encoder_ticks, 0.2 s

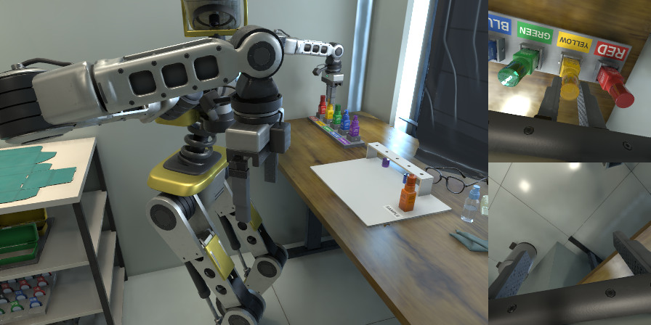R joints 33 101 -15 128 -71 99 -146, 282 -370 287, 0 0 -100, 0 100 0, 110. L joints 99 101 -110 58 94 -80 -7, 203 728 120, 0 0 -100, -59 81 0, 22. Torso joints 386. Base. Camera 451 -810 569, -36 82 -44, 92 38 -3
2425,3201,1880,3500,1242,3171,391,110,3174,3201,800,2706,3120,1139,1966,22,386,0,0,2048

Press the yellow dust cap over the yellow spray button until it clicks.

2419,3195,1890,3501,1241,3177,397,110,3169,3192,772,2689,3144,1163,1953,0,386,0,0,2048
